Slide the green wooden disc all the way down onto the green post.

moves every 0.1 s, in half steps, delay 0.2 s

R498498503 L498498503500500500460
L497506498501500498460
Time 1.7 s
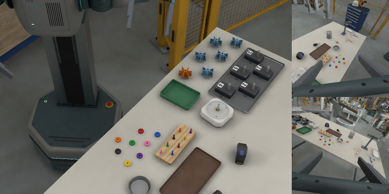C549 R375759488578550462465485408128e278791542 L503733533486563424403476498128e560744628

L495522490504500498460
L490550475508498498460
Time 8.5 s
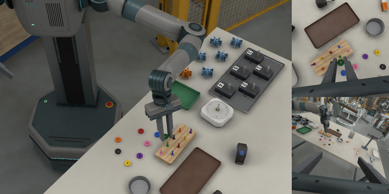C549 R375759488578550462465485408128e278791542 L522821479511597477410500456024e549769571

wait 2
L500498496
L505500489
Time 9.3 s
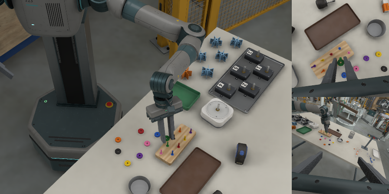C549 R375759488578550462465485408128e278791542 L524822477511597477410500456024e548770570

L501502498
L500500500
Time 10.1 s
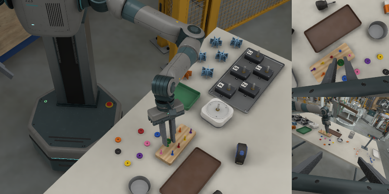C549 R375759488578550462465485408128e278791542 L525823475512597477410500456024e548770569

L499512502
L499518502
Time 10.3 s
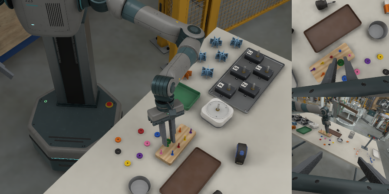C549 R375759488578550462465485408128e278791542 L524823475512597477410500456024e548771569

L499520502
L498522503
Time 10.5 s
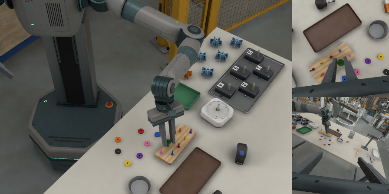C549 R375759488578550462465485408128e278791542 L524825475512597477410500456024e548771569

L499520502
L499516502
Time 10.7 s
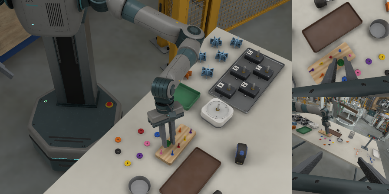C549 R375759488578550462465485408128e278791542 L524827475512597477410500456024e548772569

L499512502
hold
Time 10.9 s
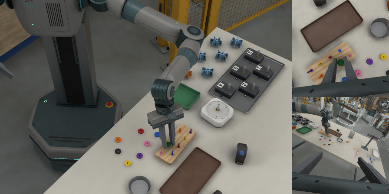C549 R375759488578550462465485408128e278791542 L524829475512597477410500456024e548772569

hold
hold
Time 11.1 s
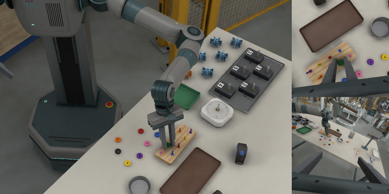C549 R375759488578550462465485408128e278791542 L525830475512597477410500456024e547773569

L498500503500500500513
hold
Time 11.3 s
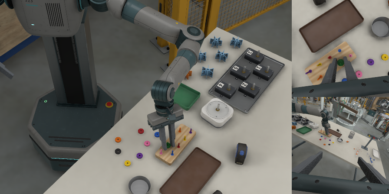C549 R375759488578550462465485408128e278791542 L524830475512597477410500456024e548773569

hold
hold
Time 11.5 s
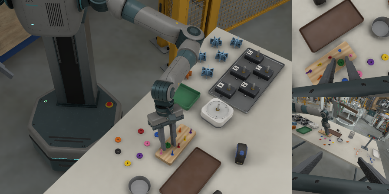C549 R375759488578550462465485408128e278791542 L525830475511597477410500456037e548773569

L497492501
L498482503
L496458507
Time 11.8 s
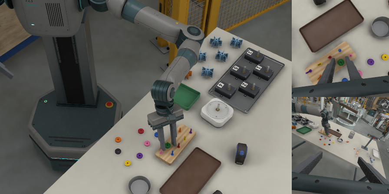C549 R375759488578550462465485408128e278791542 L525830475512597477410500456037e548773570

L493428515
L486406526
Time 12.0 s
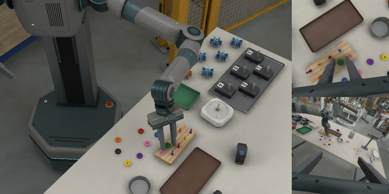C549 R375759488578550462465485408128e278791542 L524829475511597477410500456037e548773569

L479398541e508462505
L474406552
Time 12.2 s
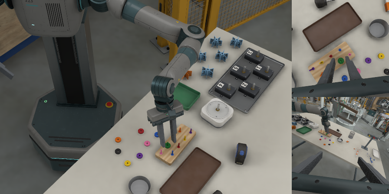C549 R375759488578550462465485408128e278791542 L524823476511597477410500456037e548771570

L471420557
L474440552
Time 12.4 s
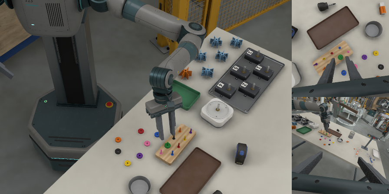C549 R375759488578550462465485408128e278791542 L522815479512597477410500456037e549768570

L478458543
L487474528
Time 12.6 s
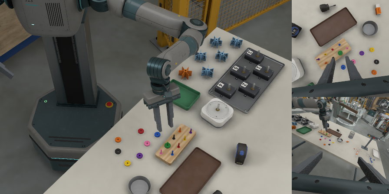C549 R375759488578550462465485408128e278791542 L520808484512596476410500456037e550765572

L490488515
hold
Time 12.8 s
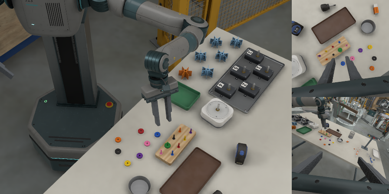C549 R375759488578550462465485408128e278791542 L518805487512596476410500456037e551764574

hold
hold
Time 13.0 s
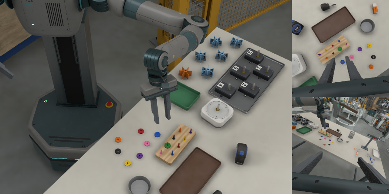C549 R375759488578550462465485408128e278791542 L518804488512597477410500456037e551763574

hold
hold
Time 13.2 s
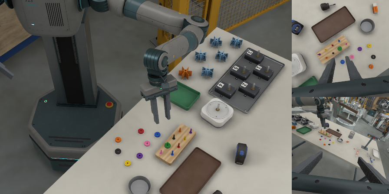C549 R375759488578550462465485408128e278791542 L518804488511597477410500456037e551763574

hold
hold
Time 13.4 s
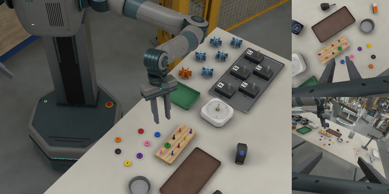C549 R375759488578550462465485408128e278791542 L518804488511597477410500456037e551763574

hold
hold
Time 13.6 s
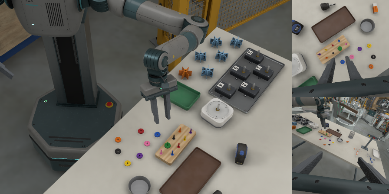C549 R375759488578550462465485408128e278791542 L518804488511597477410500456037e551763574

done
